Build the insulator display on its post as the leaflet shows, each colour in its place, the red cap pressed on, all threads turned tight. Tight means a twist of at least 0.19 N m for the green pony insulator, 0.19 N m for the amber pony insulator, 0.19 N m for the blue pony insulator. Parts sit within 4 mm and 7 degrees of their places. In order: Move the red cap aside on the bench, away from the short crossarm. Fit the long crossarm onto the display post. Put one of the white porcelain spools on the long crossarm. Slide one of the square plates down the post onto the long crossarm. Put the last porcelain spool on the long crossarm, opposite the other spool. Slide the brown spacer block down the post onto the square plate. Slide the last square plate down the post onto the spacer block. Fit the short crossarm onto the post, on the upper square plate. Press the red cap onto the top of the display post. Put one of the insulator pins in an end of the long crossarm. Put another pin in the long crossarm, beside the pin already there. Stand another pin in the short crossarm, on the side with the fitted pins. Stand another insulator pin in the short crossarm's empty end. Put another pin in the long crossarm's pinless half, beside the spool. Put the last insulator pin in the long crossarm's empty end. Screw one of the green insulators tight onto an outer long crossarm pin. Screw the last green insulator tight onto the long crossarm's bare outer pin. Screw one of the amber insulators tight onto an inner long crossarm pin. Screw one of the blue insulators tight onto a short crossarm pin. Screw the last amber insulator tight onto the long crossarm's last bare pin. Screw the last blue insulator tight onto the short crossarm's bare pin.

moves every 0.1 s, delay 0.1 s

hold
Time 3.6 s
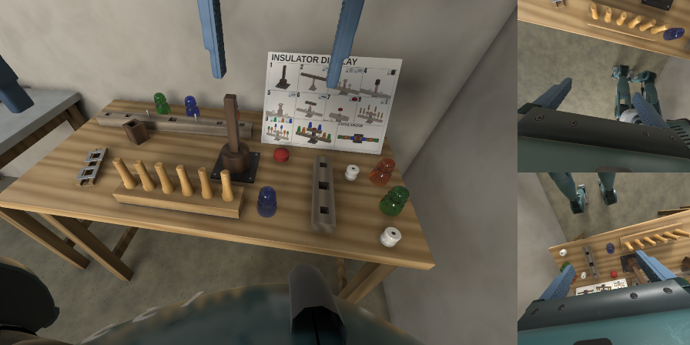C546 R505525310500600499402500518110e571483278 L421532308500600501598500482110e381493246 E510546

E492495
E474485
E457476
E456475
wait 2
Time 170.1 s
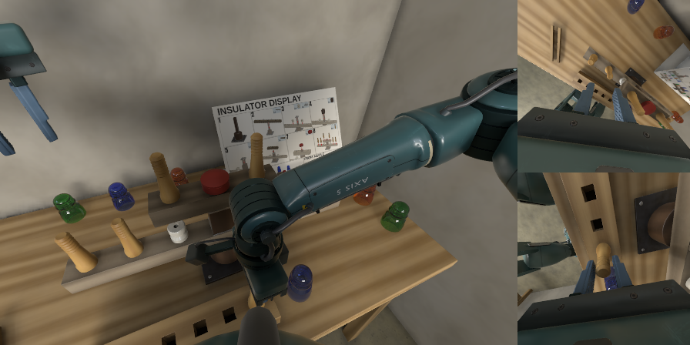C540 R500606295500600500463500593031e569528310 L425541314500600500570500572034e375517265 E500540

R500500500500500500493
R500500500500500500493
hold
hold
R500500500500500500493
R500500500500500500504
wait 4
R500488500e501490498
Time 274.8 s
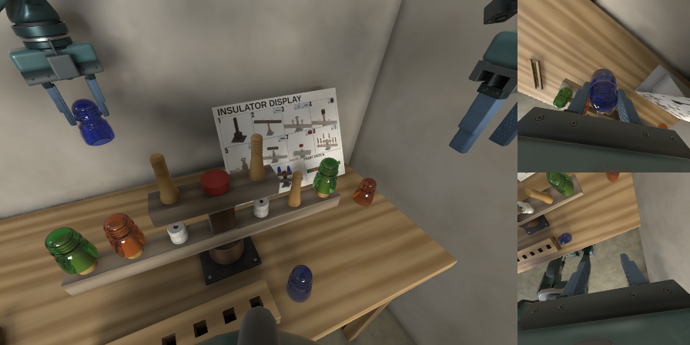C540 R575542314500600500597500524059e623510262 L416550354500600500572500570047e391516286 E500540

L545460468500472500500e510464488
L550470463500473500500e509467486
L554484461499474500500e509472487
L555493460499475500500e510477490
L554499460499477500500e511482494
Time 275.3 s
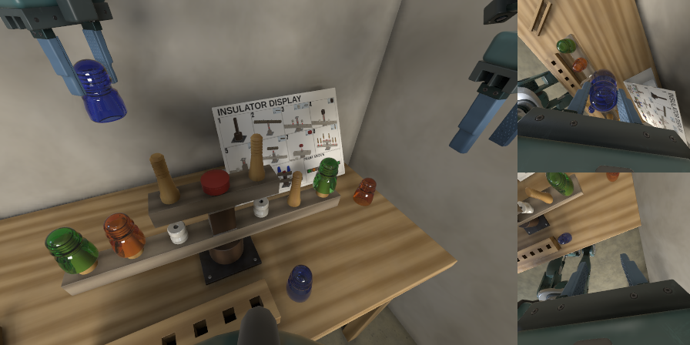C540 R575542314500600500597500524059e623510262 L439531337500600501531500595047e395500281 E500540

L550502464500479500500e512485497
L534512476500486500500e507492500
L517520489500493499500e501501502
L505517497e498504502
hold
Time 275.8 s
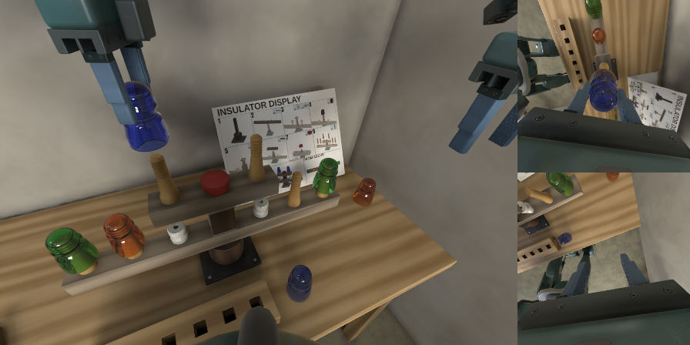C540 R575542314500600500597500524059e623510262 L459535322499600501502499600047e399494279 E500540

L501499500500500500500
hold
L500500501
L498506502501500500500
L497513502502500500500
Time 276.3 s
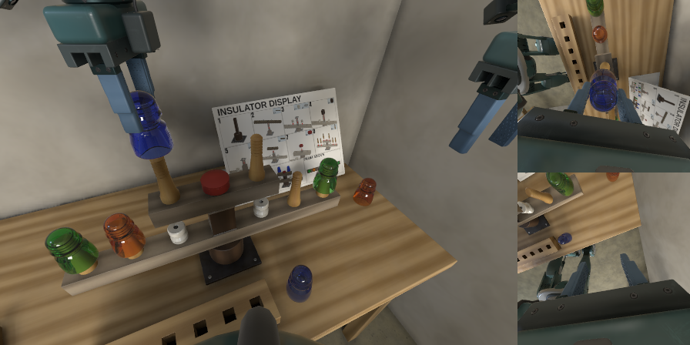C540 R575542314500600500597500524059e623510261 L460537322500600500501500600047e399494279 E500540

L497520502
L498524501
L499526500
L500524500
L500519500
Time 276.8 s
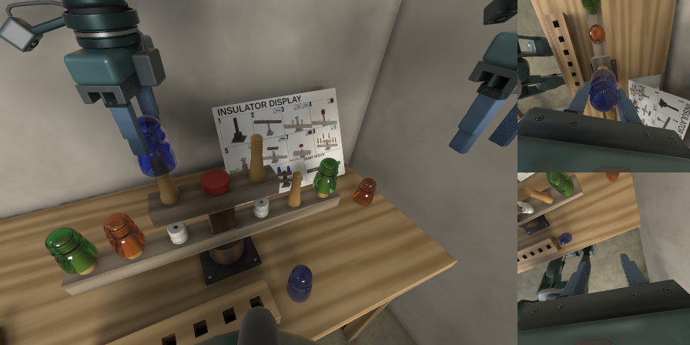C540 R575542314500600500597500524059e623510261 L459548323500600502501498600047e396498280 E500540

L500513500
L500506500
hold
L500499500
hold
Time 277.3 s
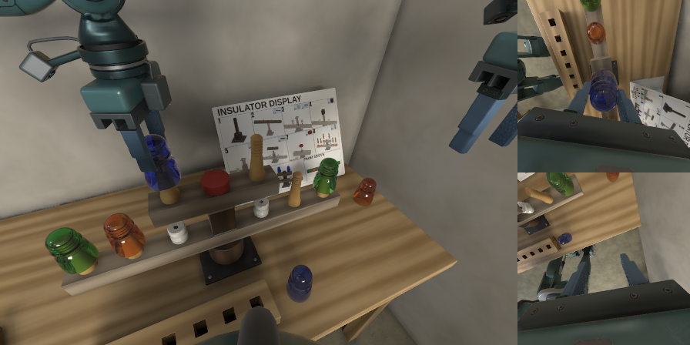C540 R575542314500600500597500524059e623510262 L458554323500600502501498600047e395501281 E500540

L500499500500502501500
L500499500500513501500e501499500
L501499500501527500500
L500500500500542500500
L499500500500551501500e498509505
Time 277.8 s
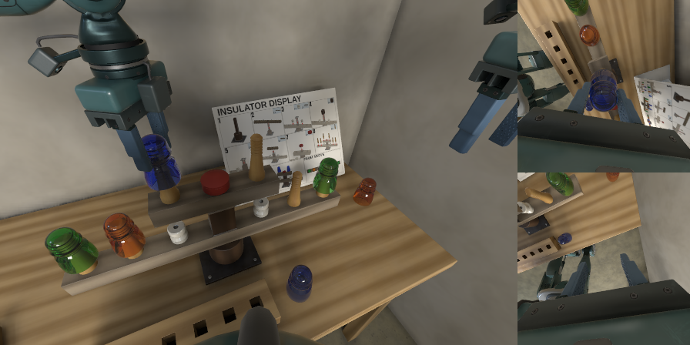C540 R575542314500600500597500524059e623510262 L459554323500600502527498596047e395501282 E500540

L500500500500556501500
L500499499500557501500
L500499499500557501500e499509505
L499500500500557501500
L499499500500557502500
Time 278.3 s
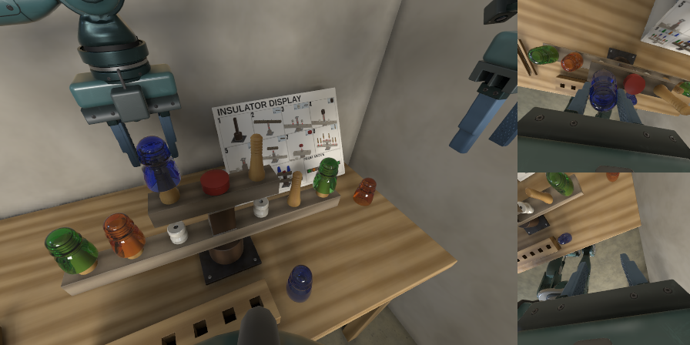C540 R575542314500600500597500524059e623510261 L459554323500600503596499530046e394507284 E500540

L499499499500557502500e500508505
L498500499499557502500
L498500499499557503500e501506504
L498500499500557503500
L498500500501557503500
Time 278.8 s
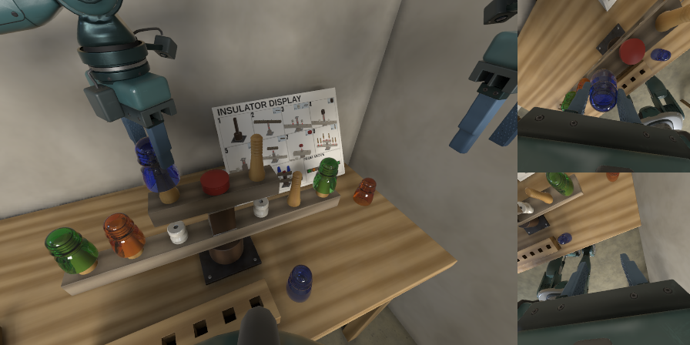C540 R575542314500600500597500524059e623510262 L459554323501600502575501434046e393511287 E500540

L498500500500557502500e500506504
L498500500500557502500
L498500500500557502500
L498500500501557502500e501506503
L498500500501557502500
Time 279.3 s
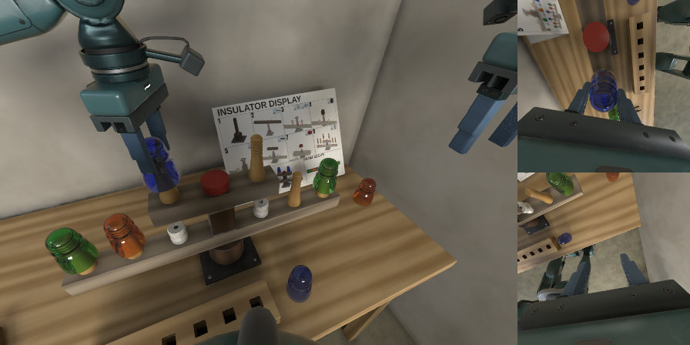C540 R575542314500600500597500524059e623510262 L459555323500600502484502401046e393516289 E500540

L498500500501557502500
L498500500500557502500e501507504
L498500500500558502500
L499500500500558502500e502499501
L499500500500557502500e501495499
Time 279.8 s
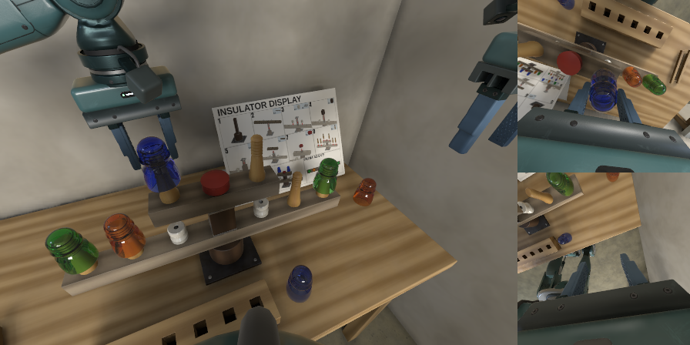C540 R575542314500600500597500524059e623510261 L459555323501600502407501463046e393520290 E500540

L499499500500557502500
L499499499500557502500e501503502
L498500499500557503500
L498500499500553503500
L499500500500535502500
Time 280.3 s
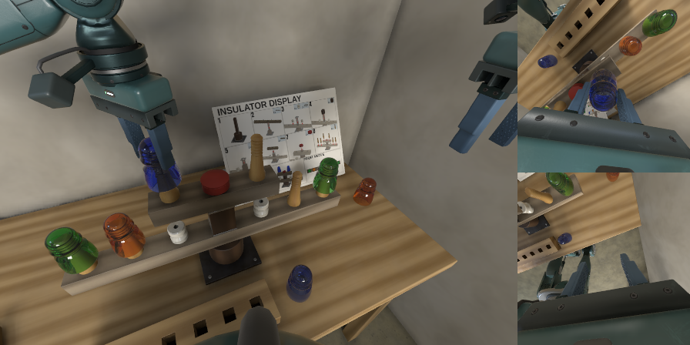C540 R575542314500600500597500524059e623510262 L459555323500600502419499559046e393521291 E500540

hold
L499499500500503501500
hold
hold
L499500500501493501510
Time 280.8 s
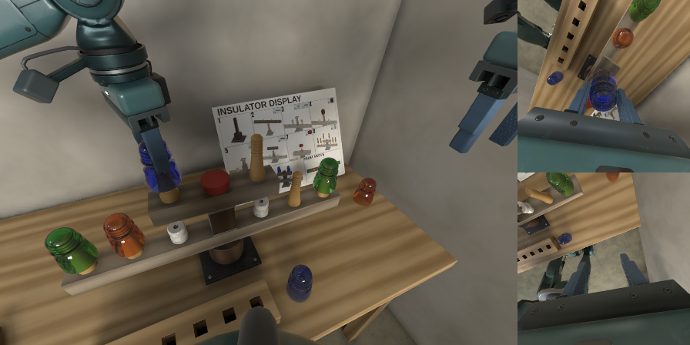C540 R575542314500600500597500524059e623510262 L459555323501600502434499575046e393523291 E500540

L499500500501484501500e500494498
L500500500500468501500
L501500500499454500500
L501500500500446499500e500492497
L500500500500444499500
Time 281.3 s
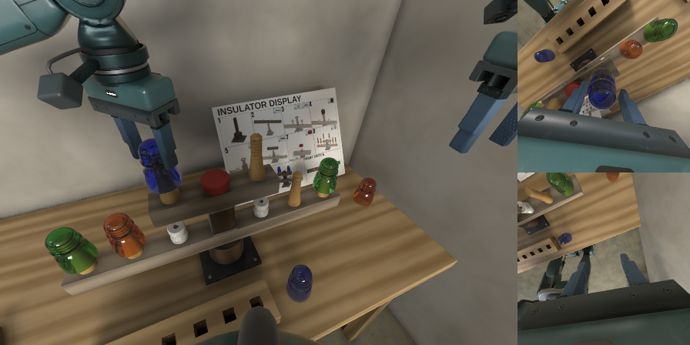C540 R575542314500600500597500524059e623510262 L459555323499600502405499532056e393521291 E500540

L500500500500444499500
L500500500500444499500e500492497
L500500500500444499500
L500500500500444499500
L500501500500444500500e500491496
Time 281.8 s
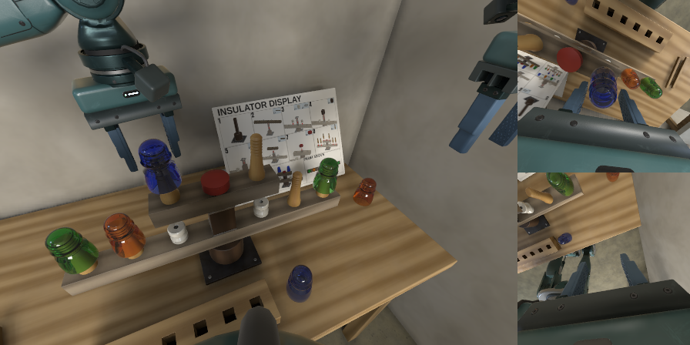C540 R575542314500600500597500524059e623510262 L459555323500600502422501438056e393517289 E500540

L501500500500444500500
L501499500500444499500
L500500500500444499500e500492496
L500500500500444499500
L500500500500444499500
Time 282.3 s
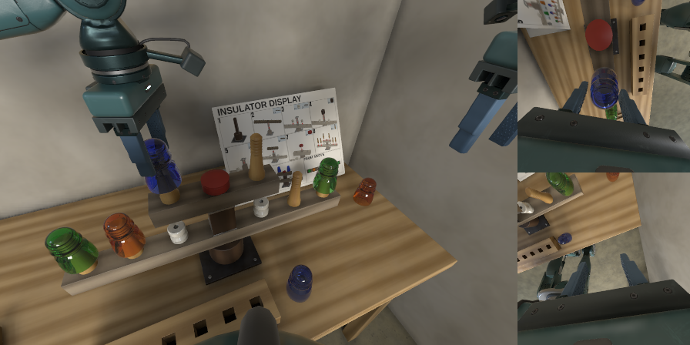C540 R575542314500600500597500524059e623510262 L459555323499600502510502401056e393513287 E500540

L501500500500444499500e501491496
L500500500500444499500
L500499500500444499500
L500500499500444499500e501490495
L500500500500444499500
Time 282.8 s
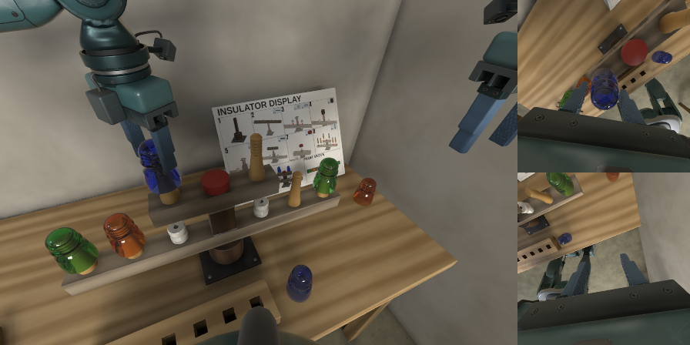C540 R575542314500600500597500524059e623510262 L459555323500600502589501455056e393508285 E500540

L500500500500444500500
L500500500500444499500e503489495
L501500500500444499500
L501500500500445499500
L500500500500444499500e504489494
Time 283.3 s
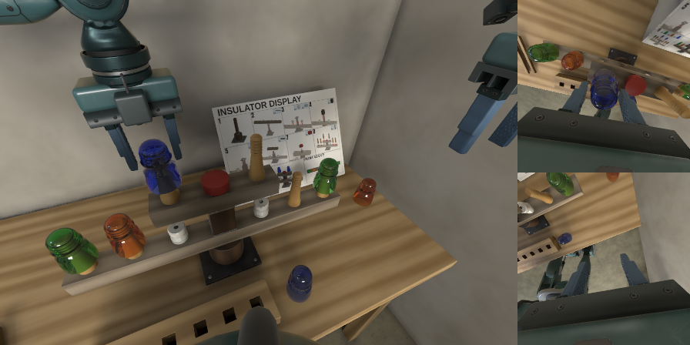C540 R575542314500600500597500524059e623510262 L459555323499600502586500551056e395503283 E500540

L500500500500444499500
L500500500500444499500
L500500500500444499500e505488494
L500500500500448500500
L501500499500467500500
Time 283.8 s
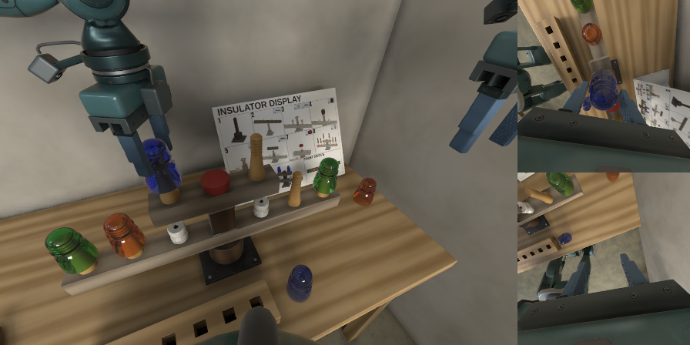C540 R575542314500600500597500524059e623510261 L459555323500600502504498600056e397497280 E500540

L500500500500487500500
hold
hold
L501500500500505500484
L501500500500512500500
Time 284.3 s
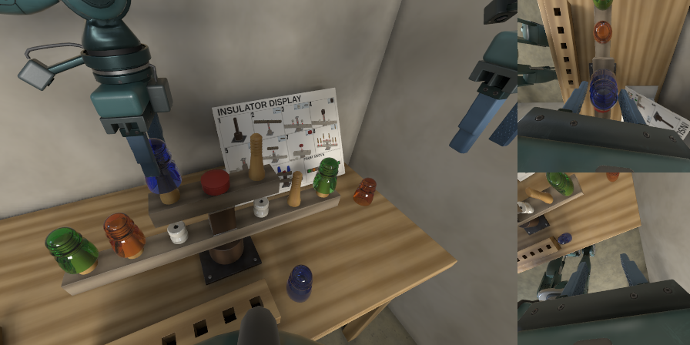C540 R575542314500600500597500524059e623510262 L459555323499600502484498599056e397495279 E500540

L500500500500529500500
L499500500500545500500e495509504
L499500500500554501500
L499500500501556501492
L499500500500556501500e496511505
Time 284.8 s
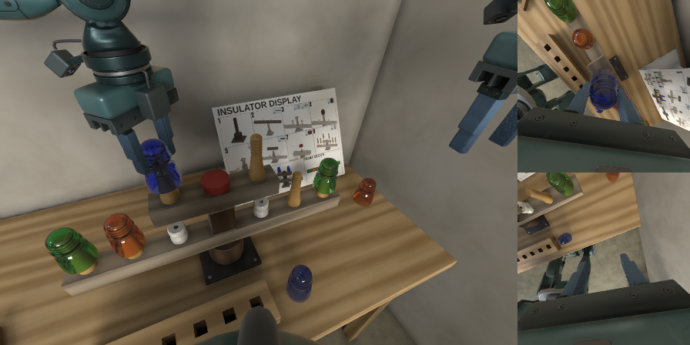C540 R575542314500600500597500524059e623510262 L459555323499600502550499587046e396499281 E500540

L499500500500556501500
L499500499500556502500
L499501499500556502500e498509505
L499501499500556502500
L499501500500556502500
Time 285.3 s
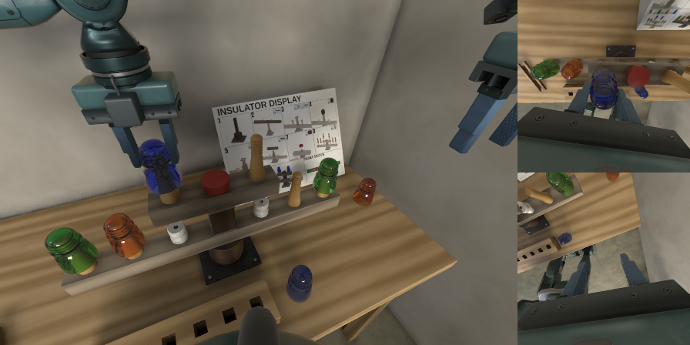C540 R575542314500600500597500524059e623510262 L459556323500600503600500505046e394505283 E500540

L499501500500556502500e499508504
L499501500500556502500
L499500500500556502500
L499501500500556502500e500507504
L499501500501556502500
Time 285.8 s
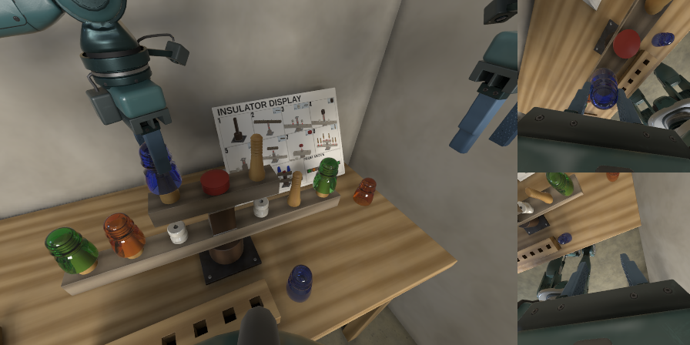C540 R575542314500600500597500524059e623510262 L459556323500600501559501419046e393510286 E500540

L499500500501556502500
L499500500501556502500e500507504
L499501500500556501500
L499500499500556501500
L499500499500556501500e500507503
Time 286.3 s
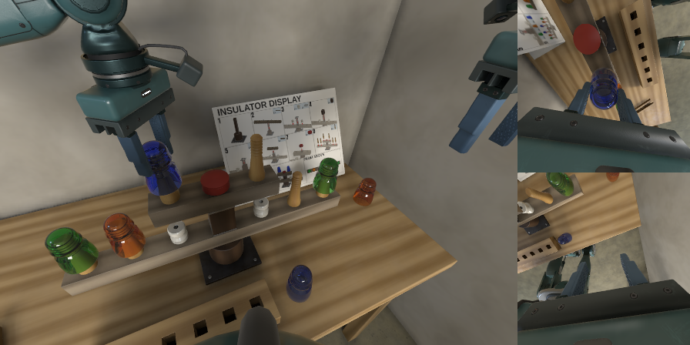C540 R575542314500600500597500524059e623510262 L459556323500600502463502407046e393514288 E500540

L499501499500556501500
L499500499500556502500e501505503
L499500499500556502500
L499501499500556502500
L498500499499556502500e501506503
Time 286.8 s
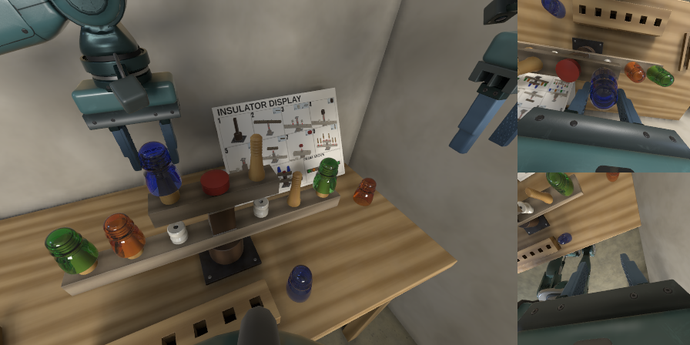C540 R575542314500600500597500524059e623510261 L459556322500600503402501480046e392518289 E500540

L498500499499556502500
L498501499500556503500
L499501499500553502500e502504503
L499500500500534502500
L499500500500514501500
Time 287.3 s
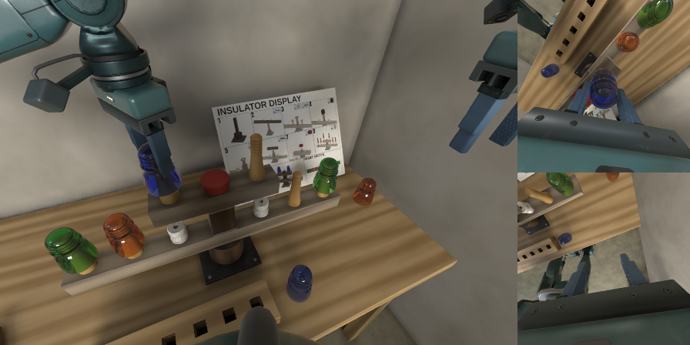C540 R575542314500600500597500524059e623510262 L459556322500600502427499569046e393522291 E500540

hold
hold
L499500500500493501510
L499500500500484501500
L499500500500467501500
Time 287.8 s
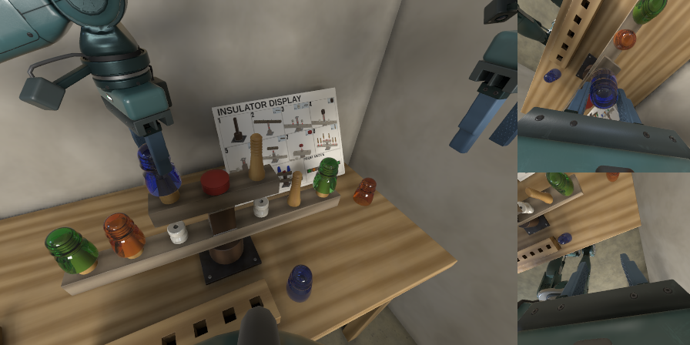C540 R575542314500600500597500524059e623510262 L459556322500600502427499568050e393522291 E500540

L500500499500453500500
L501500499500446499500e499493497
L501500500501445499500
L500500500500445499500e500490496
L500500500500444499500
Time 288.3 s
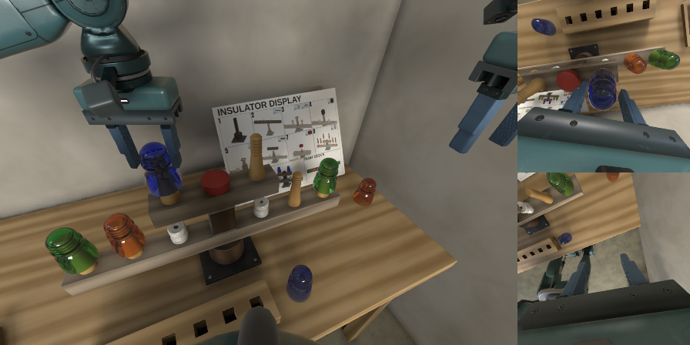C540 R575542314500600500597500524059e623510262 L459557322499600502401499490056e393520290 E500540

L500500500500444499500
L500500500500444499500
L500500500500445499500e500491496
L500500500500445499500
L500499500500444500500
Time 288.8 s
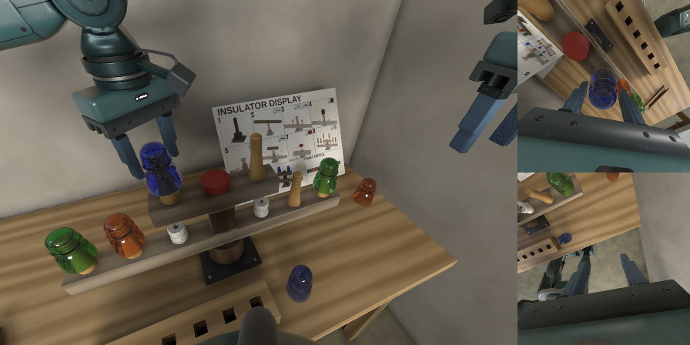C540 R575542314500600500597500524059e623510262 L459557322500600502454502411056e393516288 E500540

L501500500500444499500e501491497
L501500500500444499500
L500500500500445499500
L500500500500445499500e501492496
L500500500500444499500
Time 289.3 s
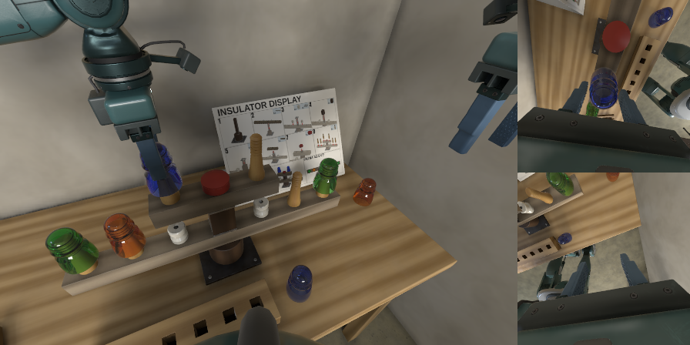C540 R575542314500600500597500524059e623510262 L459557322499600502550502413056e393512287 E500540

L501500500500444499500e502489495
L500500500500445499500
L500500500500445499500
L500500500500444499500e502491496
L500500500500444499500
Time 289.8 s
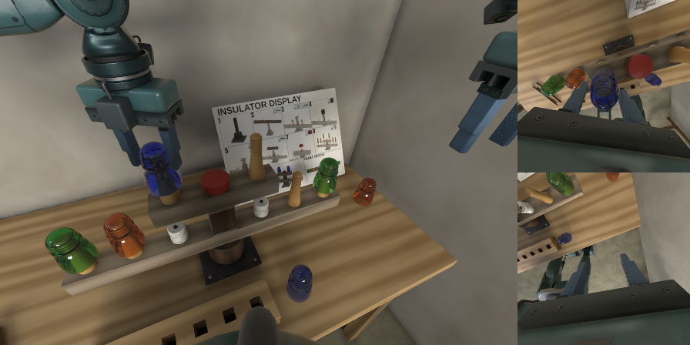C540 R575542314500600500597500524059e623510262 L459557322500600502600501494056e394507284 E500540

L500500500500445499500e503489495
L500500499500445499500
L501499500500444499500
L501500500500444499500e504489495
L501500500500445499500
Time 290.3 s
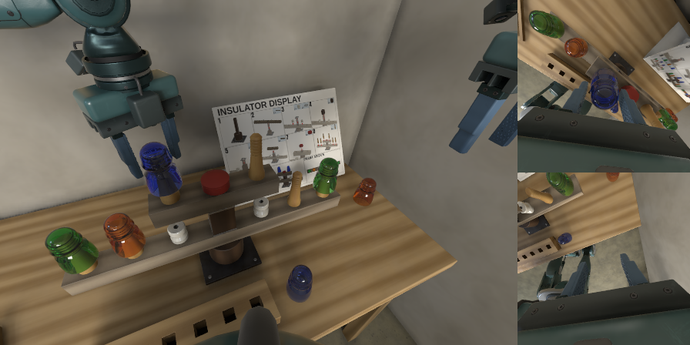C540 R575542314500600500597500524059e623510262 L459556322500600502559499581056e395502282 E500540

L500500500500445499500e505487493
L500500500500448499500
L500500500500466500500
hold
L500500500500498500500
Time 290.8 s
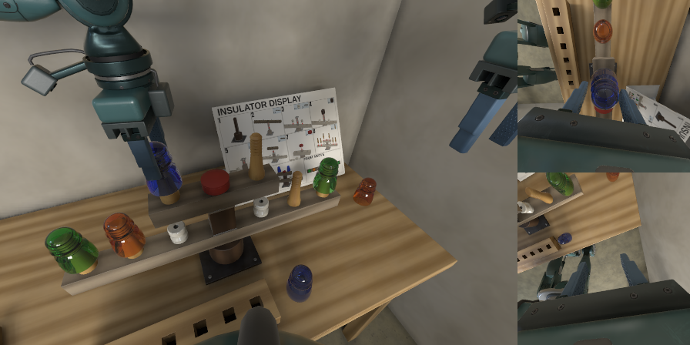C540 R575541314500600500597500524059e623510262 L459556322499600502484498599056e397496279 E500540

hold
L499500500500501500484
L500500500500505500500
L500500500500512500500
L500500500500529500500
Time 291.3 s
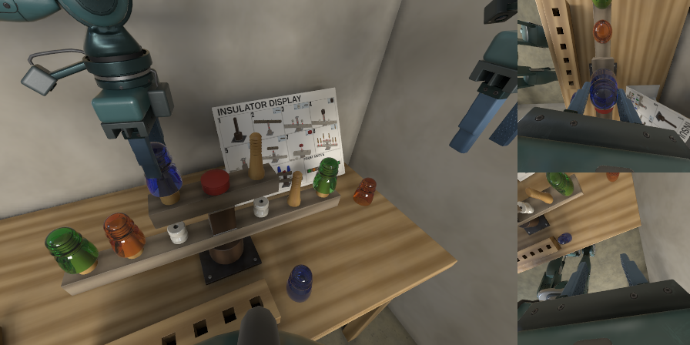C540 R575541314500600500597500524059e623510262 L459556322499600502488498599047e397496279 E500540

L500500500500545501500e496508504
L500500500500554501500
L500501500500556501490
L499501500500556501500e496511505
L499501500500556501500
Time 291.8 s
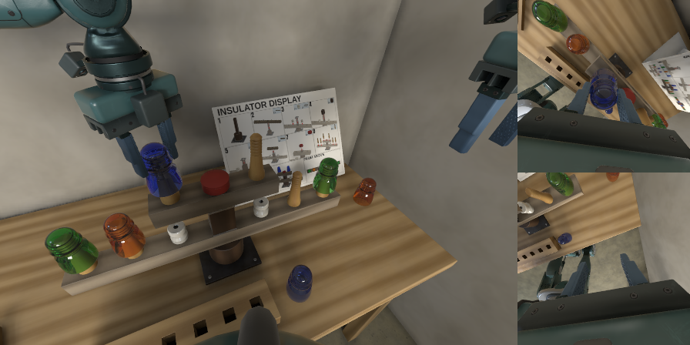C540 R575542314500600500597500524059e623510262 L459557322499600503566498575046e395501282 E500540

L499501499499556502500
L499501500499556502500e499509505
L499501500500557501500
L499501500500557502500
L499501500500556502500e500507505
